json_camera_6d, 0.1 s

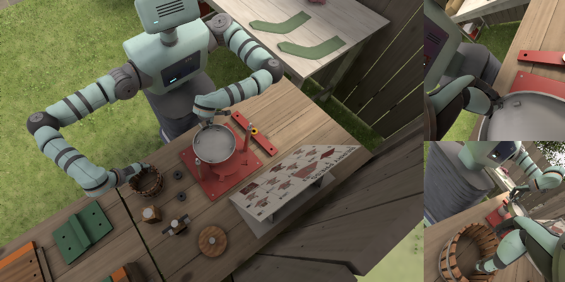R -278 132 875, 5 43 90, 75 -61 25, 64, tips 13 1 104, 18 78 105, 4 78 105. L -6 -65 972, 13 71 70, 19 67 -72, 0, tips 13 -36 104, 18 -45 105, 4 -46 105. Base. Camera 966, -5 -43 -90
{"right": {"position": [-0.278, 0.132, 0.875], "rotation": [-0.656, -0.665, 0.358, 0.753, -0.608, 0.251], "gripper": 0.064, "thumb": [0.013, 0.001, 0.104], "index": [0.018, 0.078, 0.105], "middle": [0.004, 0.078, 0.105]}, "left": {"position": [-0.006, -0.065, 0.972], "rotation": [0.974, -0.223, 0.045, 0.187, 0.673, -0.715], "gripper": 0.000, "thumb": [0.013, -0.036, 0.104], "index": [0.018, -0.045, 0.105], "middle": [0.004, -0.046, 0.105]}, "base": [0.000, 0.000, 0.000]}

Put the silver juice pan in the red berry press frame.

{"right": {"position": [-0.278, 0.132, 0.875], "rotation": [-0.656, -0.665, 0.358, 0.753, -0.608, 0.251], "gripper": 0.065, "thumb": [0.013, 0.000, 0.104], "index": [0.018, 0.078, 0.105], "middle": [0.003, 0.078, 0.105]}, "left": {"position": [-0.005, -0.064, 0.970], "rotation": [0.974, -0.224, 0.042, 0.183, 0.661, -0.728], "gripper": 0.000, "thumb": [0.018, -0.072, 0.080], "index": [0.016, -0.021, 0.090], "middle": [0.004, -0.030, 0.096]}, "base": [0.000, 0.000, 0.000]}
